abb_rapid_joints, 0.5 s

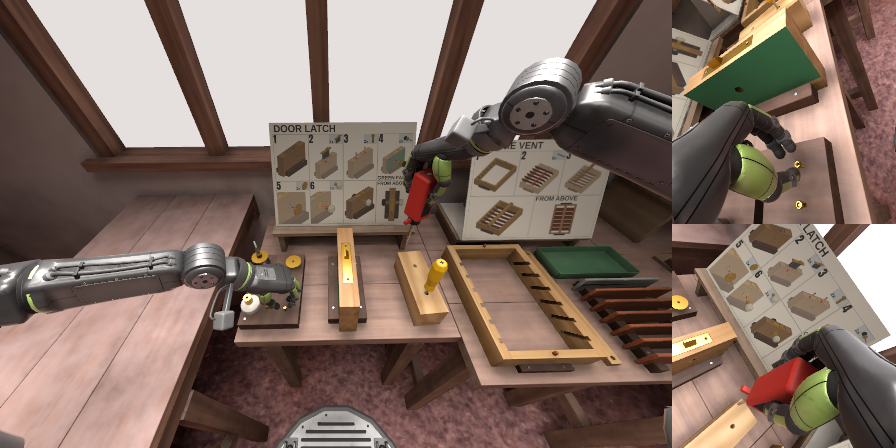R joints 109 55 -87 109 90 -70 27, 484 -174 323, 0 0 -100, 86 51 0, 36, tips 15 20 124, 21 71 126, 4 72 126, -12 71 122, -28 67 109. L joints 82 60 -104 124 74 -37 -2, 372 131 70, 2 0 -100, -37 93 -1, 17, tips 15 -31 124, 24 -63 125, 6 -63 125, -10 -40 66, -22 -39 59. Torso joints 420. Base. Head 0 43. Camera 105 0 594, 72 0 -69, 0 -100 0
T_ROB_R: MoveAbsJ [108.6,54.8,-86.5,109.2,90.4,-70.3,27.0], vmax, fine, tool0;
T_ROB_R: g_MoveTo 36.3;
T_ROB_R: Set_thumb [15.1,20.1,124.1];
T_ROB_R: Set_index [20.8,71.1,125.7];
T_ROB_R: Set_middle [4.2,71.7,125.5];
T_ROB_R: Set_ring [-12.5,71.3,121.8];
T_ROB_R: Set_little [-27.5,67.4,109.1];
T_ROB_L: MoveAbsJ [81.6,60.1,-104.3,124.2,73.9,-37.4,-1.6], vmax, fine, tool0;
T_ROB_L: g_MoveTo 16.7;
T_ROB_L: Set_thumb [14.8,-31.2,124.2];
T_ROB_L: Set_index [23.8,-62.5,125.2];
T_ROB_L: Set_middle [6.4,-63.2,125.5];
T_ROB_L: Set_ring [-9.9,-40.2,65.8];
T_ROB_L: Set_little [-21.5,-39.1,59.1];
Set_torso [420.1];
Set_base [0.0,0.0,0.0];
Set_head [0.0,43.5];

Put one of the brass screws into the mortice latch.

T_ROB_R: MoveAbsJ [108.7,54.7,-86.5,109.1,90.4,-70.4,27.0], vmax, fine, tool0;
T_ROB_R: g_MoveTo 21.7;
T_ROB_R: Set_thumb [17.0,48.1,116.1];
T_ROB_R: Set_index [20.3,54.6,121.5];
T_ROB_R: Set_middle [3.9,63.2,123.1];
T_ROB_R: Set_ring [-12.6,66.7,121.1];
T_ROB_R: Set_little [-27.5,67.2,109.0];
T_ROB_L: MoveAbsJ [79.8,60.0,-104.9,123.3,72.2,-36.0,-1.9], vmax, fine, tool0;
T_ROB_L: g_MoveTo 16.5;
T_ROB_L: Set_thumb [15.1,-30.4,123.8];
T_ROB_L: Set_index [23.9,-62.7,125.2];
T_ROB_L: Set_middle [6.3,-62.9,124.7];
T_ROB_L: Set_ring [-9.9,-40.1,65.7];
T_ROB_L: Set_little [-21.4,-39.1,59.2];
Set_base [0.0,-0.1,0.0];
